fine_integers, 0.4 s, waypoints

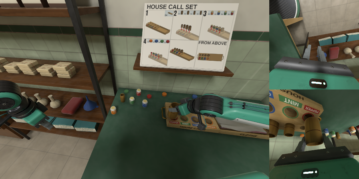R 490 -299 949, 61 22 -76, -33 95 1, 57. L 439 339 1000, 13 -1 -99, 59 81 7, 24. Base. Head -8 40. Camera 138 -12 1416, 76 -11 -64, -14 -99 0
48975,-29884,94946,-4000,24085,1589,5732,43853,33882,99982,9346,28631,429,2377,0,0,0,-1389,6978

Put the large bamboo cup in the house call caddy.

46180,-46381,95113,-4751,24002,1817,5455,43838,33875,99987,9348,28635,437,2377,1,0,-5,-1393,6974
